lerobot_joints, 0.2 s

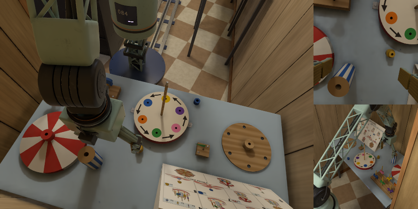R joints -14 50 93 0 37 14, 851 200 137, 0 0 -100, 0 100 0, 160. Torso joints 150. Camera 994 367 733, -48 -8 -88, -25 97 5
{"j1.pos": -13.7, "j2.pos": 49.8, "j3.pos": 93.1, "j4.pos": -0.2, "j5.pos": 37.1, "j6.pos": 13.8, "grip.pos": 91, "t1.pos": 149.8}

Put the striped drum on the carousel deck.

{"j1.pos": -11.8, "j2.pos": 50.7, "j3.pos": 90.6, "j4.pos": 0.0, "j5.pos": 38.7, "j6.pos": 11.8, "grip.pos": 91, "t1.pos": 149.7}
